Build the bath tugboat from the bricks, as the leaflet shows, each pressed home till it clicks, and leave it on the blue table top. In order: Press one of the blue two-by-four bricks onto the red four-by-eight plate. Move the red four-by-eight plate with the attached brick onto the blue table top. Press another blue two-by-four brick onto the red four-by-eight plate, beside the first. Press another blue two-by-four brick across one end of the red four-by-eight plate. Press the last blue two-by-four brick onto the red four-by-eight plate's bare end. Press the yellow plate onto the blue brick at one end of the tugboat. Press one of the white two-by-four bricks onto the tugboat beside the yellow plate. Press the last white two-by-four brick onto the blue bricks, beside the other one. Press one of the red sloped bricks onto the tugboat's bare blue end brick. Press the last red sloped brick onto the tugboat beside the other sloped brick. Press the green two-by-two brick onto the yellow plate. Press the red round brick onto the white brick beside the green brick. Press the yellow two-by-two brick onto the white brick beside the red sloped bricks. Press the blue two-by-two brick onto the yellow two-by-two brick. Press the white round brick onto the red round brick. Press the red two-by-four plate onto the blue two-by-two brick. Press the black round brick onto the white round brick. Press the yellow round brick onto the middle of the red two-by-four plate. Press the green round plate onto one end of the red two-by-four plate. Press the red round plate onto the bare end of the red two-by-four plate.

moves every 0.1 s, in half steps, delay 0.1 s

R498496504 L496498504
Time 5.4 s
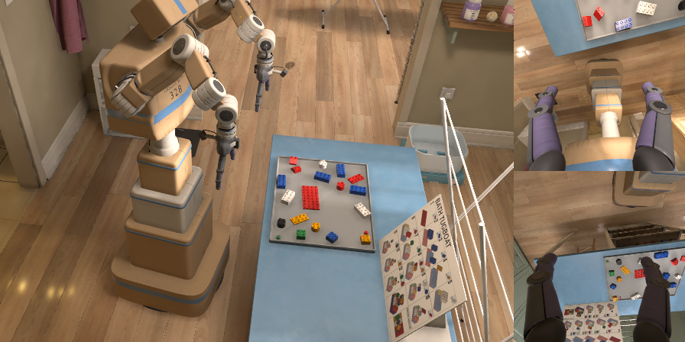C541 R484776568500600500529500596126t500426646i500574647e453698615 L517776673500600500470500404126t500575646i500426647e487702723

R498490504 L496492504
R496478502e506488495 L498478504e494478497
R496462502e510476497 L498462504e492456499
R498454504e512468497 L496454504e492448501
R498458504e509470495 L496458504e494452501
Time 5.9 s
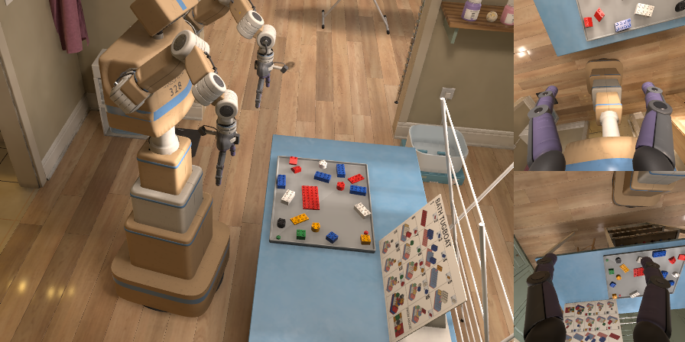C541 R484769568500600500529500596126t500426646i500574647e454693615 L517769673500600500470500404126t500575646i500426647e485694723

R498470502e509482495 L498472504e496466498
Re509498495 L498488502e496486498
hold
hold
R496496504
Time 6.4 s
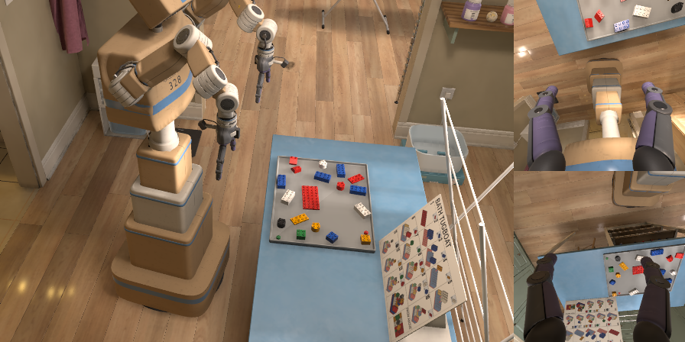C541 R484766568500600500529500596126t500426646i500574647e456690615 L517766673500600500470500404126t500575646i500426647e484689724

hold
B501499498
B506493488
B514483473
B521474458
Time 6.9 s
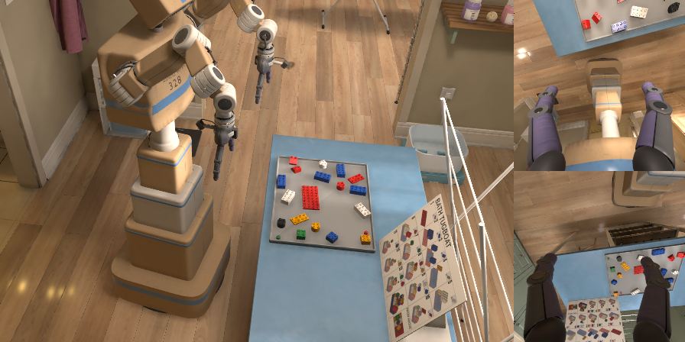C541 R481765563500600500533500594126t500426646i500574647e455691610 L517765667500600499467499406126t500575646i500426647e487689717

B527466444
B530460435
B533455429
B534455428
B534456430
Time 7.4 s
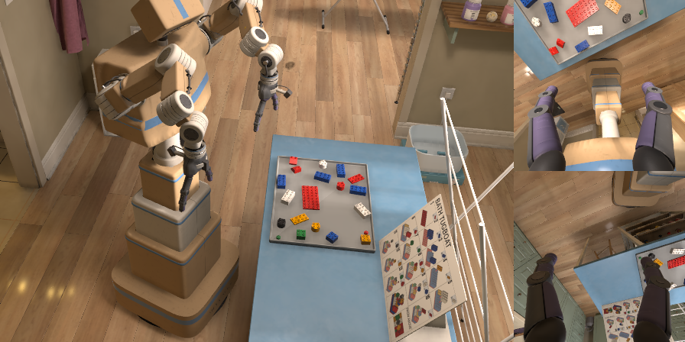C541 R456766524500600500554500584126t500426646i500574647e442690578 L516766617500600500446500416126t500575646i500426647e499688674

B530461438
B525468448
B518477462
B510487479
B505494490
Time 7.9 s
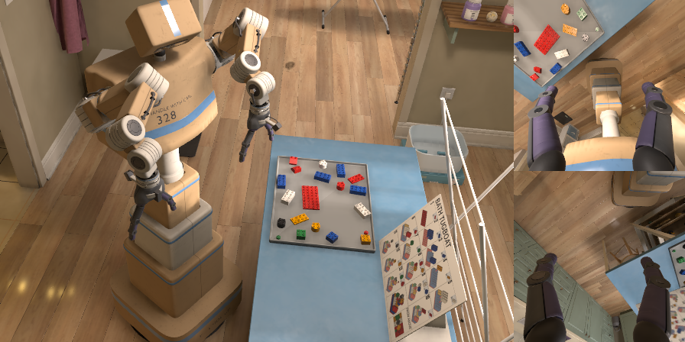C541 R433766502500600501568499574126t500426646i500574647e429690559 L508766583500600500432500426126t500575646i500426647e501688644

B507497491
B513495482
B520491471
B526487462
B532484454
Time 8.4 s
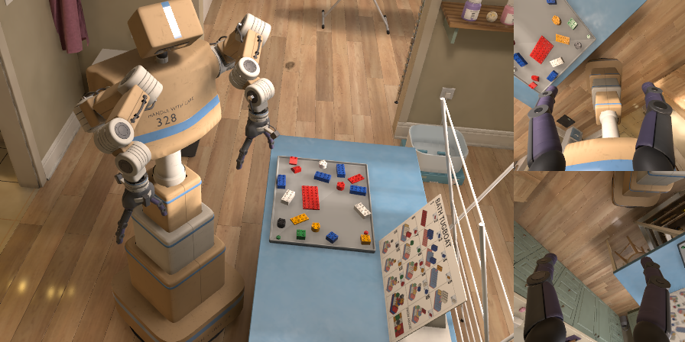C541 R425766494500600500573500568126t500426646i500574647e424691548 L507766569500600500426500432126t500575646i500426647e503689628

B536482447
B538481444
B539480442
B540479441
B538480444
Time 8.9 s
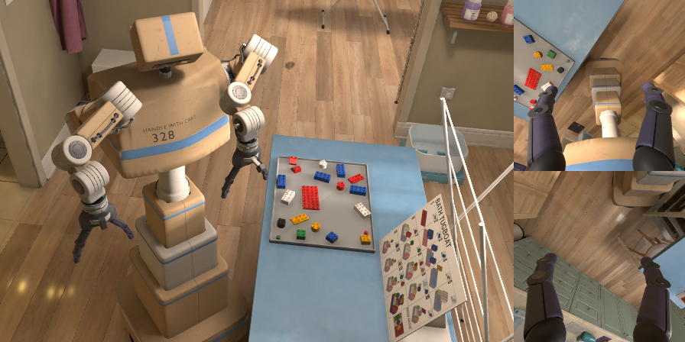C541 R401766476500600500586500551126t500426646i500574647e412690529 L496766532500600500414500449126t500575646i500426647e505688591

B535482449
B531485456
B524488465
B517491474
B511495484
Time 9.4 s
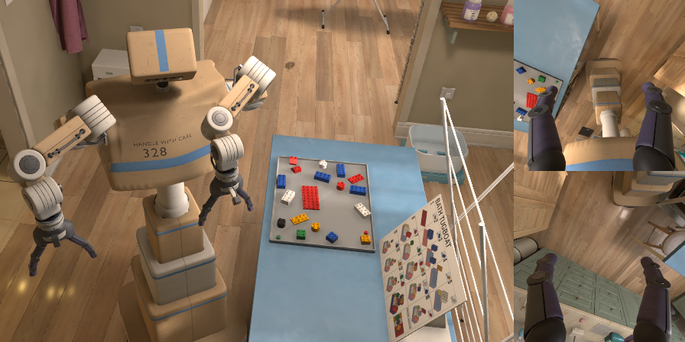C541 R381766465500600500592500538126t500426646i500574647e401690518 L483766507500600500407500462126t500575646i500426647e502688565

hold
hold
hold
hold
hold
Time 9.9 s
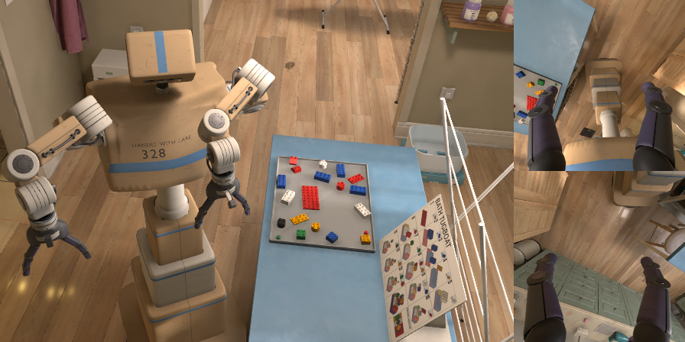C541 R380766465500600500593500537126t500426646i500574647e399690516 L483766506500600500407500463126t500575646i500426647e501688562

hold
hold
hold
L503508506t500497500i500504500
L503522506t500488500i500512500
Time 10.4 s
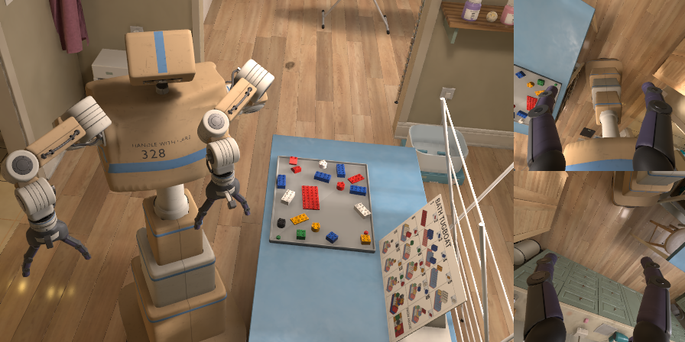C541 R380766465500600500593500537126t500426646i500574647e399690516 L483766506500600500407500463126t500574646i500427647e502689562

L505540507500496500500t500488500i500512500
L510558513500490500500t500490500i500511500
L523574524500480500500t500493500i500511500
L536584536498470500500t500494500i500511500
L548582549498460500500t500495500i500511500
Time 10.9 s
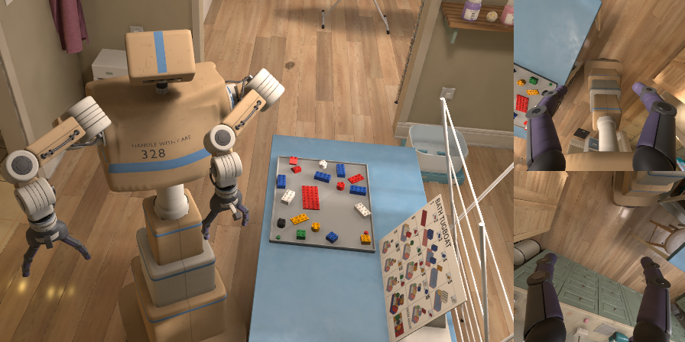C541 R380766465500600500593500537126t500426646i500574647e399690516 L487783509500600500413500451096t500558646i500446647e513695558

L555580558500452500500t500494500i500511500
L561570561500446500500t500493500i500511500
L566562567500440500500t500492500i500511500
L571554570500436500500t500492500i500512500
R500498504 L573550574500434500500t500492500i500512500e578530533
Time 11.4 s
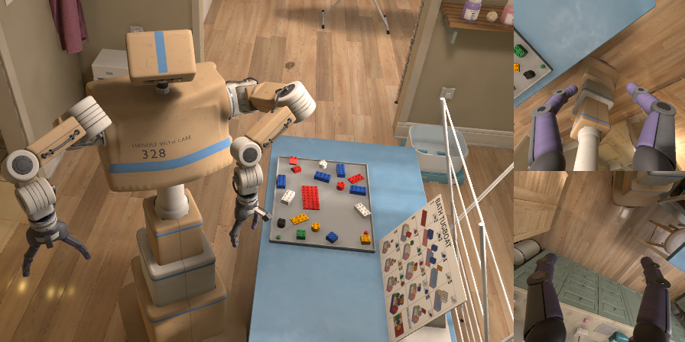C541 R380766465500600500593500537126t500426646i500574647e399690516 L503802525500600500448500414069t500547646i500462647e536705561

L575546574500432500500t500492500i500506500
L575540576500432500500t500492500i500505500
L575536576502432500500t500489500i500504500
L575534576502432500500t500496500i500502500e574546564
L575532576502430500500t500492498i500515496e573552574
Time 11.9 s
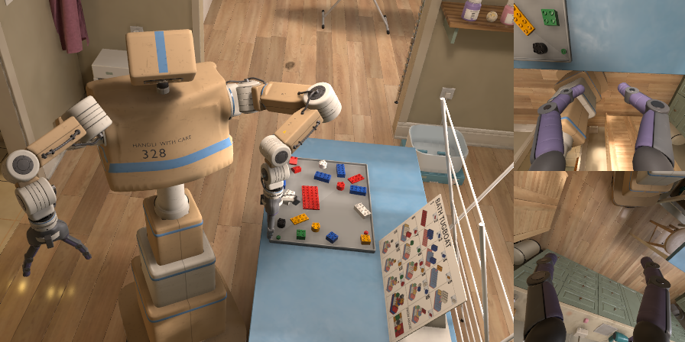C541 R380766465500600500593500537126t500426646i500574647e399690516 L524813544499600500509500400047t500534647i500470647e557714576

L577528576500430498500t500495500i500501500e568556587
L577526578500430498500t500489498i500513497
L577526578500430500500t500498500i500494501
L577524578502428500500i500495501
L577522578502428500500t500503501
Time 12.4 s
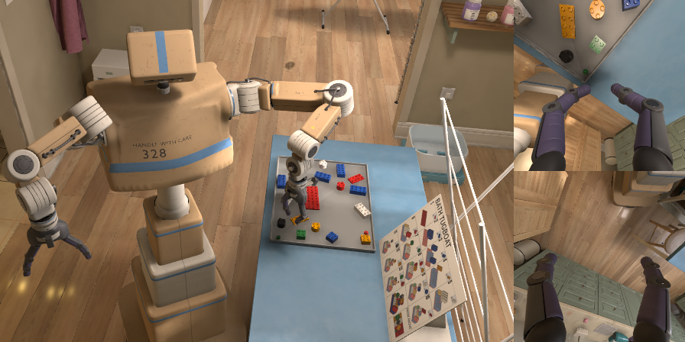C541 R380766465500600500593500537126t500426646i500574647e399691516 L545821565499600500568500427036t500527645i500475646e572727604

L575520574500430498500
L575518574500432498500
L575518576502430498500
L573518576502430498500
L575516576502428498500
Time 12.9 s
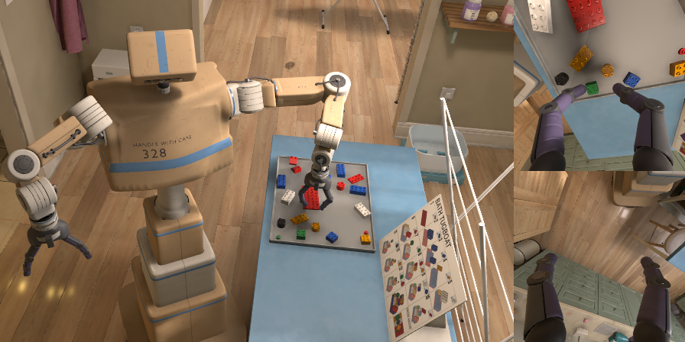C541 R380766465500600500593500537126t500426646i500574647e399691516 L566827584499600500599501483040t500529646i500472647e572737633

L577516576502430498500
L577516576500430498500e481514559
L577516578500428498500e483502546
L577514576502430498500
L577514574502430498500
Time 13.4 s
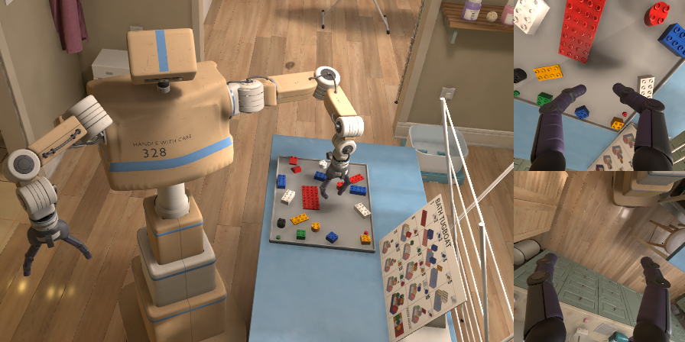C541 R380766465500600500593500537126t500426646i500574647e399691516 L587833605499600500588501547040t500529646i500472647e567741649

L577514572500430498500
L575516572500430498500
L575520570502432498500
L574524566502434498500
L563524555502444496500
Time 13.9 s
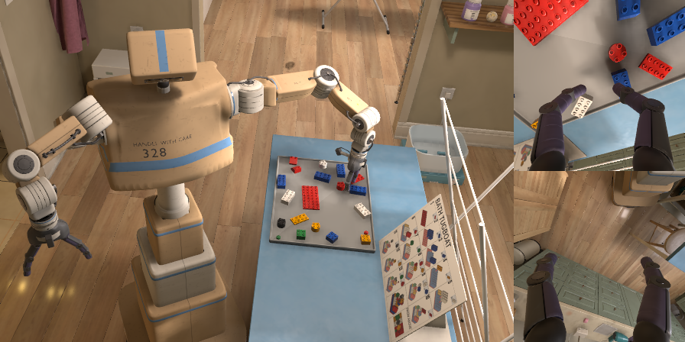C541 R380766465500600500593500537126t500426646i500574647e399691516 L607839624498600500542501591040t500529646i500472647e567741647

L549522543502458496500
L529520525500474496500
L514516513500488498500
L502508504500496498500
L500500500
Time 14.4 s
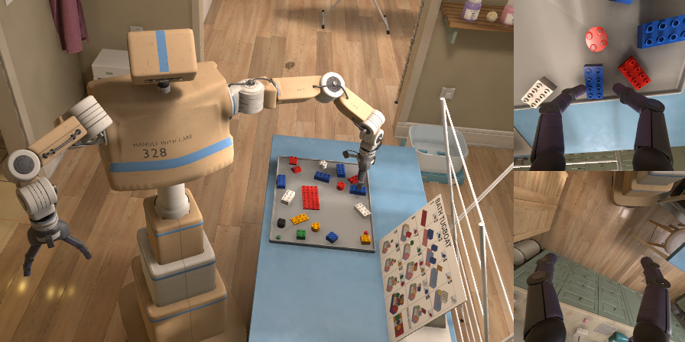C541 R380766465500600500593500537126t500426646i500574647e399691516 L615844631499600500520500598040t500529646i500472647e570742640

hold
hold
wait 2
L496494500
L494492501
hold
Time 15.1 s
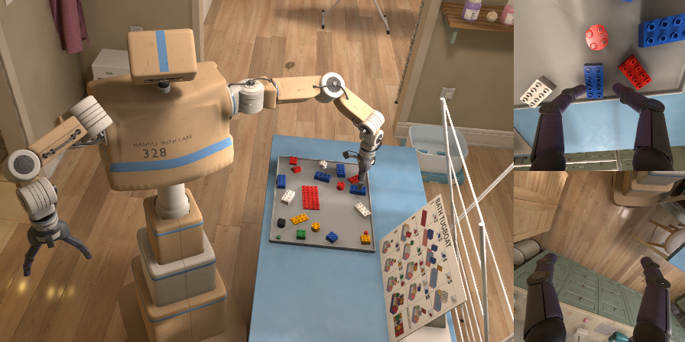C541 R380766465500600500593500537126t500426646i500574647e399691516 L615844631500600500520500598040t500529646i500472647e570742641

hold
L495502491500502500500
L492508485
L492516487
L495522493
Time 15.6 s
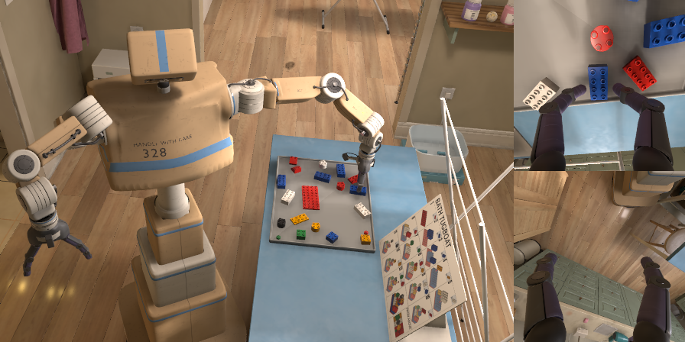C541 R380766465500600500593500537126t500426646i500574647e399691516 L614846629500600500521500598040t500529646i500472647e570742639

L498518496
L496510500t500495500i500505500
L496502500
Lt500495500i500505500
Lt500495500i500505500
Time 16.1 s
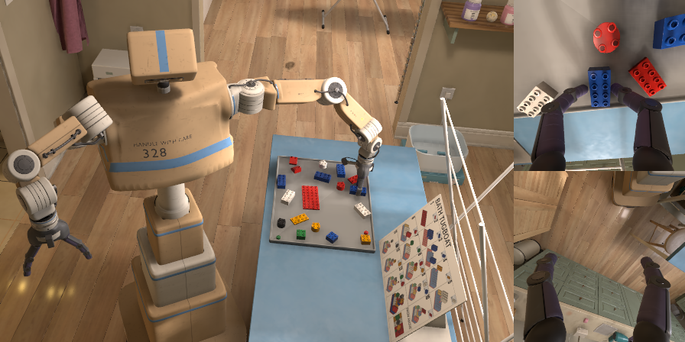C541 R380766465500600500593500537126t500426646i500574647e399691516 L614850628500600500521500598031t500524646i500476647e571743637

Lt500496499i500506498
Lt500485494i500523491
Lt500475488i500537481
L498488502t500473487i500539479
L496478502500502500500t500474488
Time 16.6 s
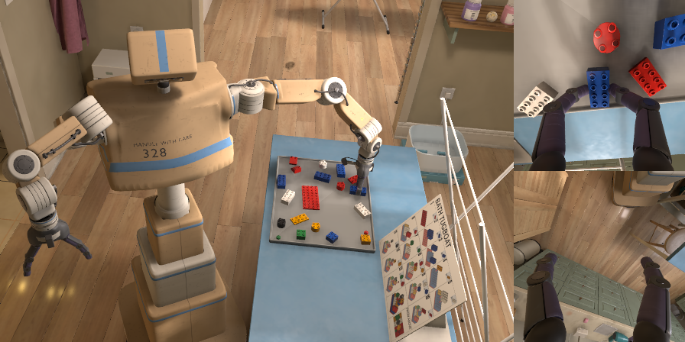C541 R380766465500600500593500537126t500426646i500574647e399691516 L614849628500600500521500598025t500520645i500479646e571743637

L492464501500506500500i500538480
L482454498500512500500t500475489
L459458493500528500500i500537481e481484548
L436468489500544500500e478480555
L422476487500558500500e474486555
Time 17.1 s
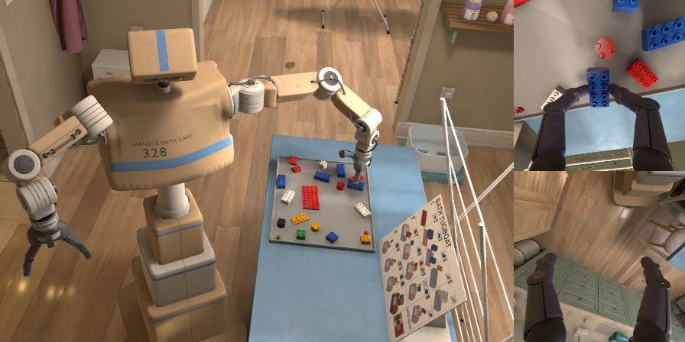C541 R380766465500600500593500537126t500426646i500574647e399690516 L607841627500600500540500592025t500520645i500479646e567739649

L414484486500566500500e474488549
L412490484500568502500t500476490i500536482e480492537
L408496485500568502500e481490530
L410502484498568502500
L410504484498568502500t500474488i500540479
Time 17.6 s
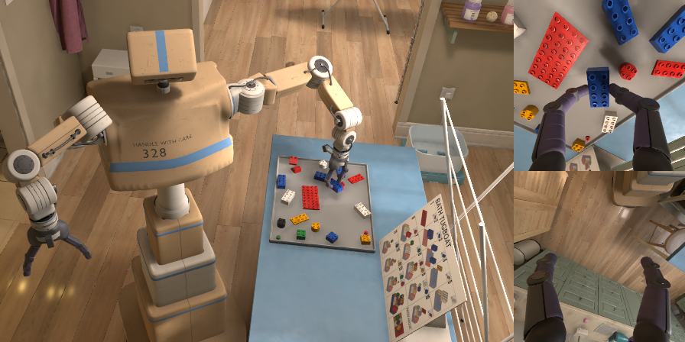C541 R380766465500600500593500537126t500426646i500574647e399691516 L584839623501600500586499552025t500520645i500479646e560737659

L410508484498566502500t500472486i500542476
L412512486500564502500t500471485i500543475
L426516488500554502500
L445518490498542500500
L463518494498526500500
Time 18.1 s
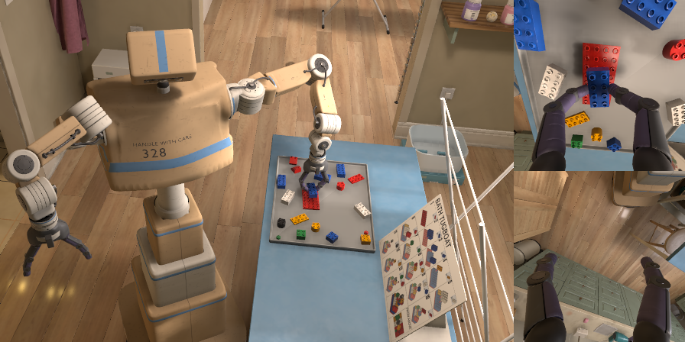C541 R380766465500600500593500537126t500426646i500574647e399691516 L564843619500600500600500502024t500520645i500479646e561736659

L478514499500514500500
L490506501
L496500500
hold
hold
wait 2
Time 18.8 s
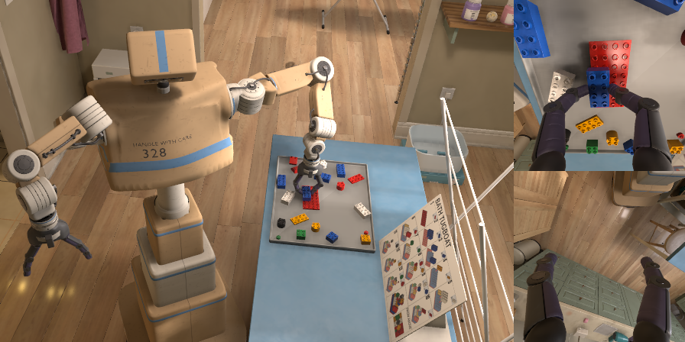C541 R380766465500600500593500537126t500426646i500574647e399691516 L561846619500600500600500495024t500520645i500479646e562736657

L500498500
hold
hold
L498498502
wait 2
L499496506498502502500
L501498510e493502511
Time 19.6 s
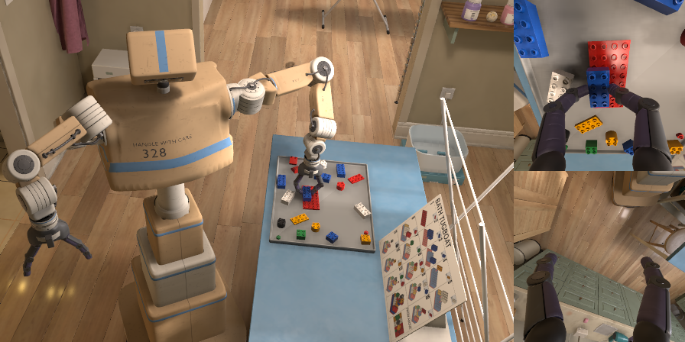C541 R380766465500600500593500537126t500426646i500574647e399691516 L562846619500600500600500495024t500520645i500479646e562736657

L501500508500502502500e494504505
L498500504
L498502500
L498506500
L498506500
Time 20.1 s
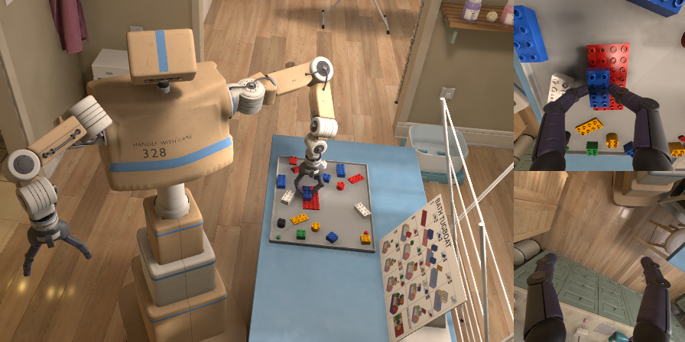C541 R380766465500600500593500537126t500426646i500574647e399691516 L562847620499600500600501494024t500520645i500479646e562737658

L496504500
L496506502
L496512502
L496516502
L496520502
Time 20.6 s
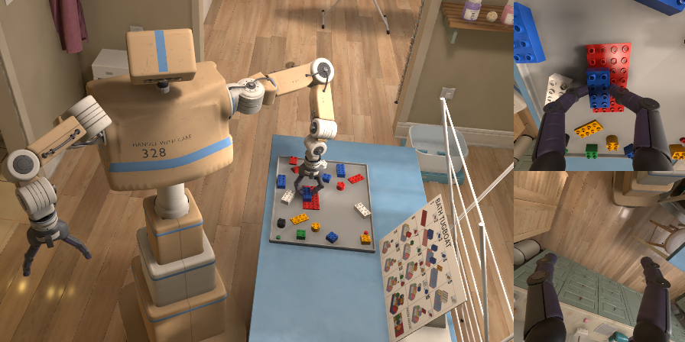C541 R380766465500600500593500537126t500426646i500574647e399691516 L562849620499600500600501494024t500520644i500479645e562737657

L498520502
hold
hold
hold
L498504502
L498492502
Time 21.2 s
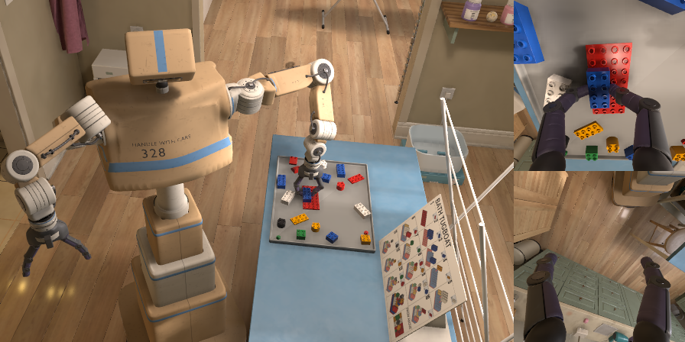C541 R380766465500600500593500537126t500426646i500574647e399691516 L562849620499600500600501494024t500520644i500480645e563738656

L498486502
L498476498500502500500
L495468478500512500500
L497464454500526500500
L498468428500542500500
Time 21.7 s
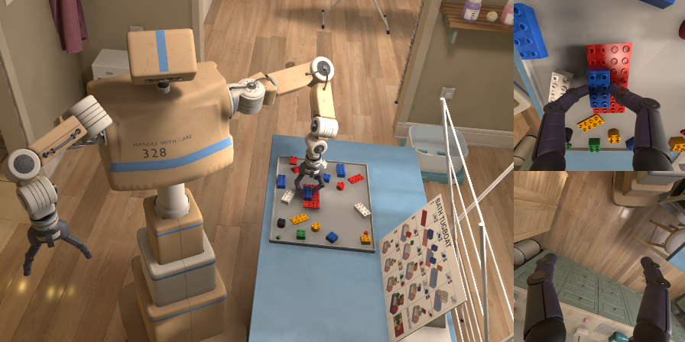C541 R380766465500600500593500537126t500426646i500574647e399691516 L562843615499600500599501485024t500520644i500479645e563737656

L497472408500556500500
L494478396500564500500
L488482393500566500500
L481486391500566498500
L475490392500568498500
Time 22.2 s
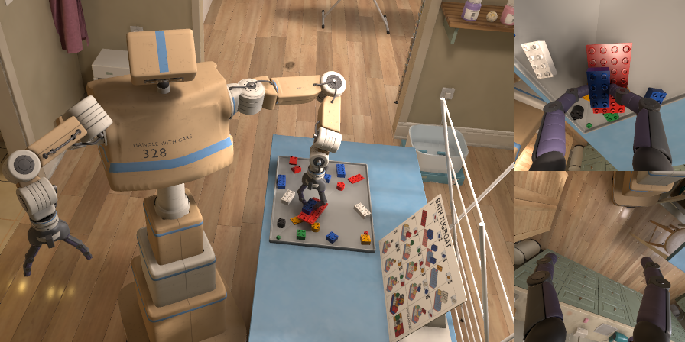C541 R380766465500600500593500537126t500426646i500574647e399691516 L560839588499600500575501434024t500520644i500479645e572742632

L472494397500566500500e515508384
L466498397500566500500
L462502398500566498500
L454508399498568500500
L453518405498564500500
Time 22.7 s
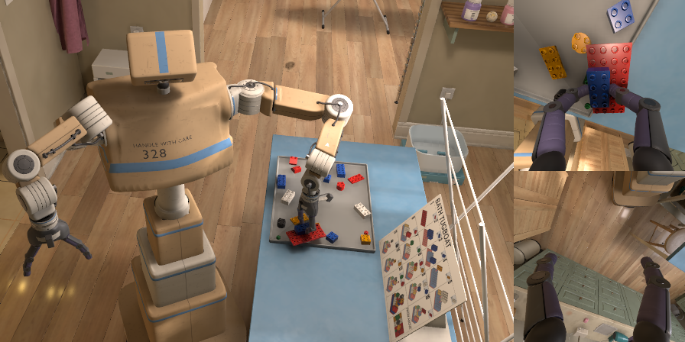C541 R380766465500600500593500537126t500426646i500574647e399691516 L551840560499600501523502403024t500520644i500479645e572744602

L452526415498558500500
L460534436498546498500
L473540459498530498500
L488532481498514500500
L496518496
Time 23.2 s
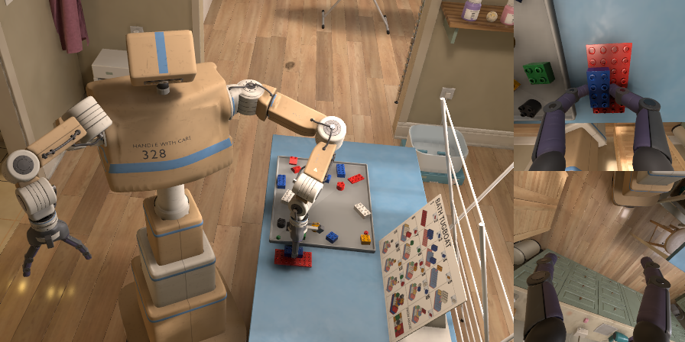C541 R380766465500600500593500537126t500426646i500574647e399691517 L543849545500600501487501401024t500520644i500479645e565750584

L498508504
L498504502
hold
hold
L498498502
hold
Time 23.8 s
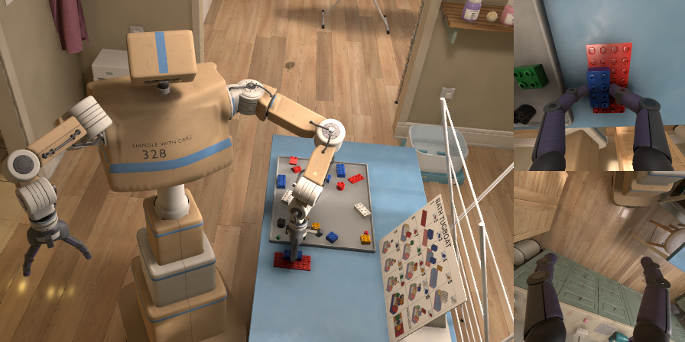C541 R380766465500600500593500537126t500426646i500574647e399691516 L543851545499600501487501401024t500520644i500479645e565751584

hold
hold
hold
L498496504
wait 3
Lt500485495i500524491
Lt500499500i500501500
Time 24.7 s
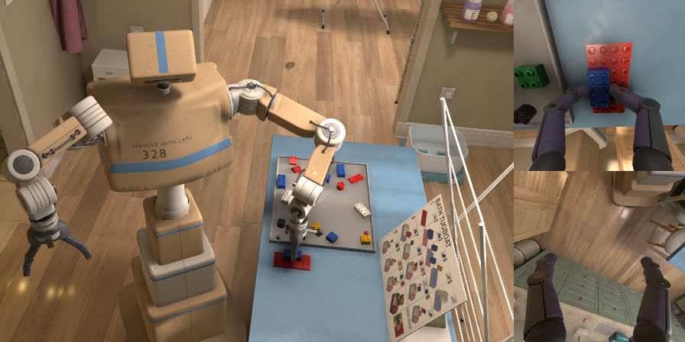C541 R380766465500600500593500537126t500426646i500574647e399691516 L543851545499600501487501401024t500520644i500479645e565751584

Lt500502500i500498500
Lt500503500i500497500
hold
hold
Lt500499500i500499500
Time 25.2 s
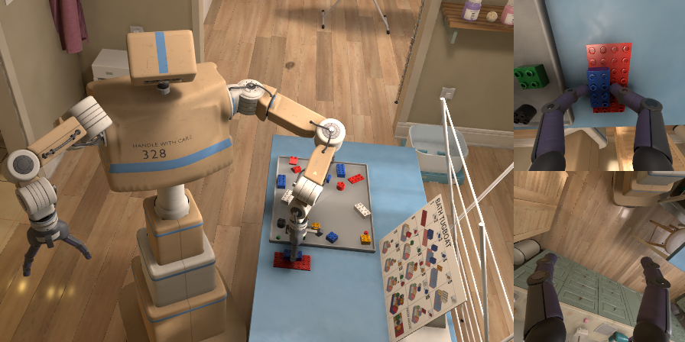C541 R380766465500600500593500537126t500426646i500574647e399691516 L543851545499600501487501401032t500524645i500476646e565751584

L498494502t500501500i500498500
L498488502t500502500
L500482500
L501472506t500513501i500488501
L504462516t500520501i500480501
L512460535
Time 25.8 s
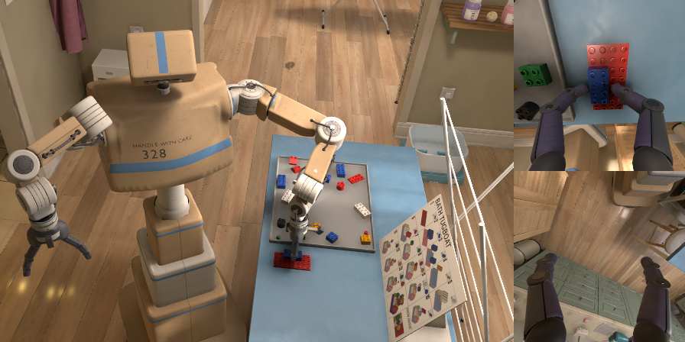C541 R380766465500600500593500537126t500426646i500574647e399691516 L543846546500600500487500401046t500532646i500469647e567748586

L523464558502498500500t500510500
L528470581
L529476595500498500500
L526482602
L520486606
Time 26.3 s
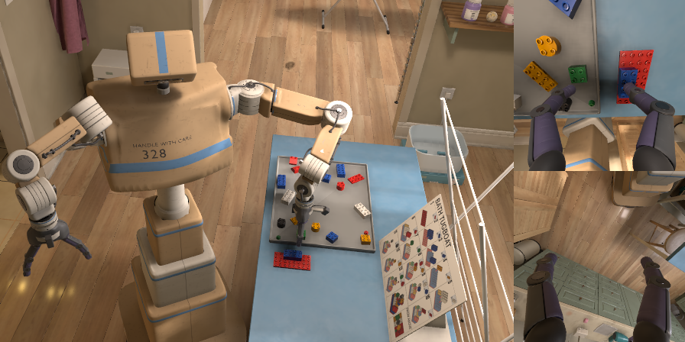C541 R380766465500600500593500537126t500426646i500574647e399691516 L550839565500600500488500401074t500546646i500455647e573744609

L514488605502498500500
L508490608
L500494607500498500500
L494496607
L487496610500498500500
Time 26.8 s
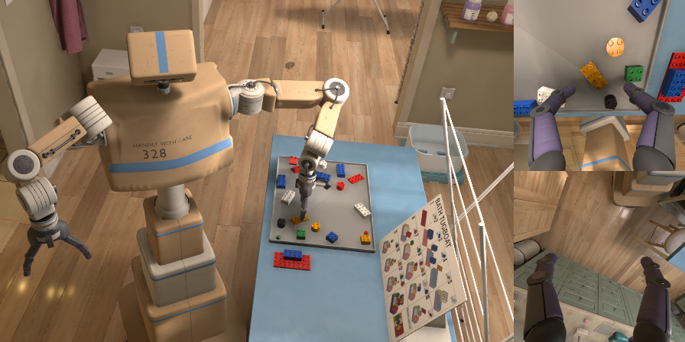C541 R380766465500600500593500537126t500426646i500574647e399691516 L553837593500600500490500401075t500546646i500455647e571741639

L480498605
L474502604502498500500e445486599
L468504604
L461508599500498500500
L459510595500498500500e417482586
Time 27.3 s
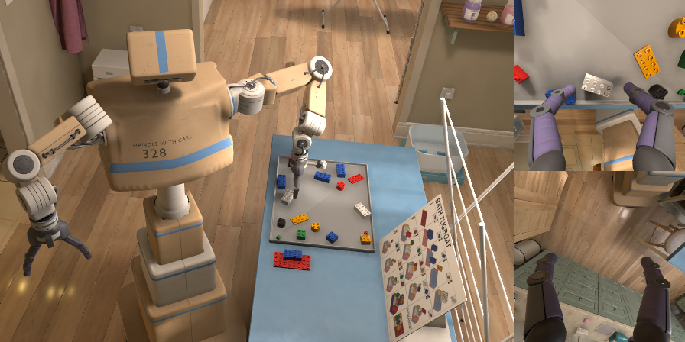C541 R380766465500600500593500537126t500426646i500574647e399691516 L547838621500600500491500400075t500546646i500455647e555736666

L460514585e414490576
L463518567498498500500e424498559
L473518547e444502539
L483516526e468506520
L491510511e485510510
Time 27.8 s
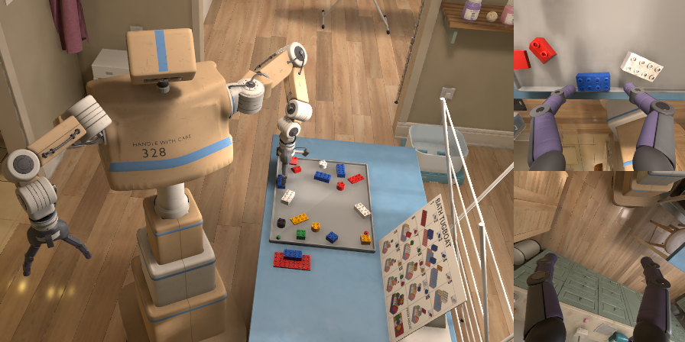C541 R380766465500600500593500537126t500426646i500574647e399691516 L539843638500600500493500400075t500546646i500455647e538735680

L496504504
hold
hold
hold
L496504504
L497510506
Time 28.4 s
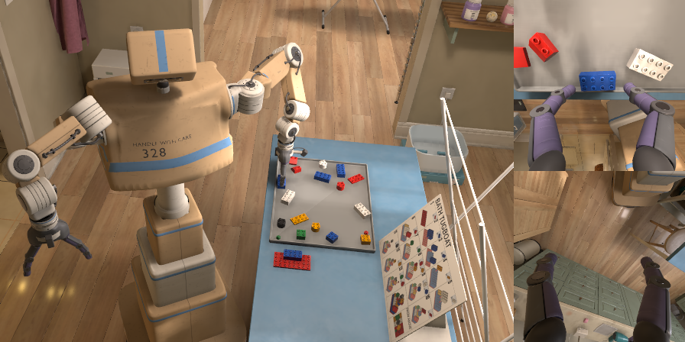C541 R380766465500600500593500537126t500426646i500574647e399691516 L539844639500600500493500400075t500546646i500455647e537736681

L499520506
L498524504
L498520500
L498512500t500495500i500505500
Li500510500
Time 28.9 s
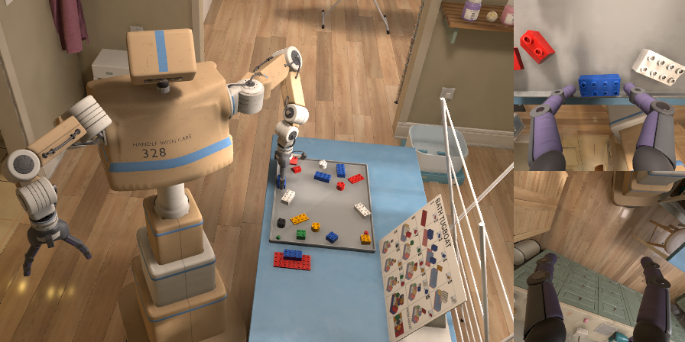C541 R380766465500600500593500537126t500426646i500574647e399691516 L539850640500600500493500400075t500546646i500455647e537741680

Lt500495500i500505500
L496498502t500495500i500505500
Lt500495500i500503500
Lt500499500i500501500
Lt500488498i500519496
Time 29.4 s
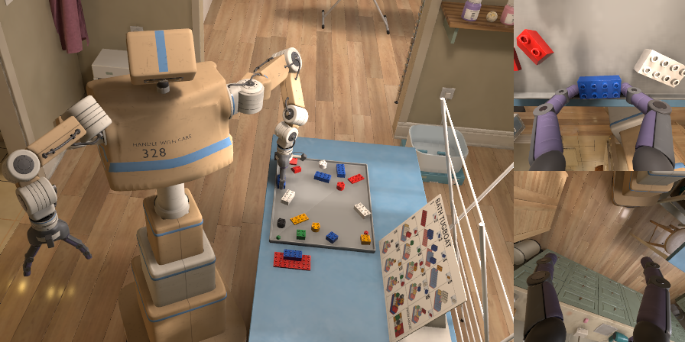C541 R380766465500600500593500537126t500426646i500574647e399691516 L539850640500600500493500400061t500539646i500461647e536741681

Lt500476494i500537488
L498496500t500469491i500545483
L498488500t500474493i500538487
L498476498t500476494i500534490
L503462494500496500500t500480496i500529493
L508452481500492500500t500482497i500526494
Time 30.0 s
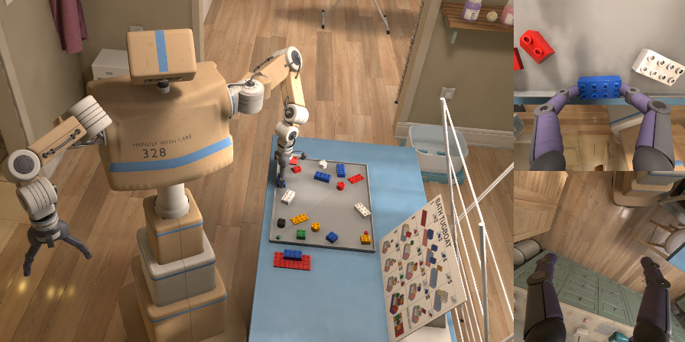C541 R380766465500600500593500537126t500426646i500574647e399691516 L539847640500600500493500400057t500538646i500464646e538737680

L521456453500480500500t500484497i500524495
L532464428500468500500t500485497i500522495e587496438
L538474407502460500500t500486498e599516414
L536478397502456500500i500521496e597524402
L532484394500452500500e586522391
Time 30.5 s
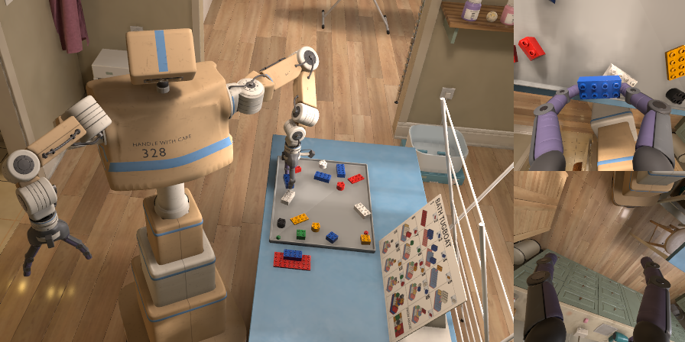C541 R380766465500600500593500537126t500426646i500574647e400690516 L546838622500600500518500402058t500538646i500464646e558737663

L524488393500452500500
L517490389500450500500
L515490386500450500500
L507494388500452500500
L501496387500450498500
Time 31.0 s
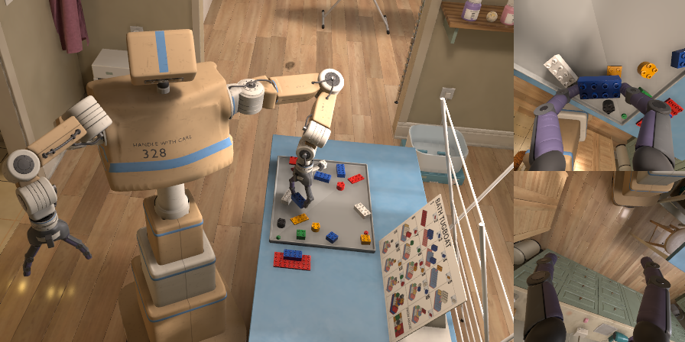C541 R380766465500600500593500537126t500426646i500574647e399691516 L552836593499600500559501419058t500538646i500464646e572741632

L493500386500450498500e513508370
L487500387500450498500e504504377
L481502389498452498500e490506380
L475506388498452500500t500482496i500526493
L469510393498454500500t500471492i500541486
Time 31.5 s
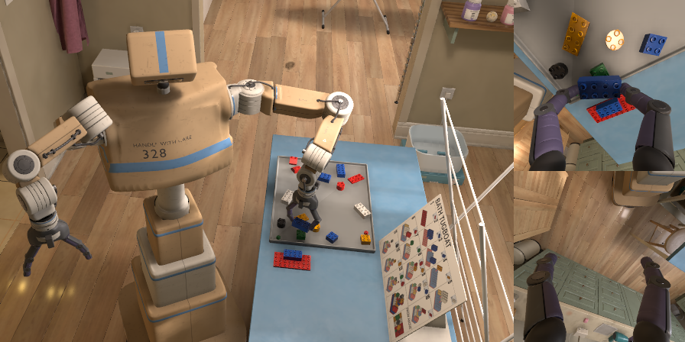C541 R380766465500600500593500537126t500426646i500574647e399690516 L550837562500600500588500453058t500538646i500464646e572743600

L466512399500456498500t500465489i500548480
L468514417500464498500
L470518433498470500500i500548479
L481518460498482500500
L490514481498490498500
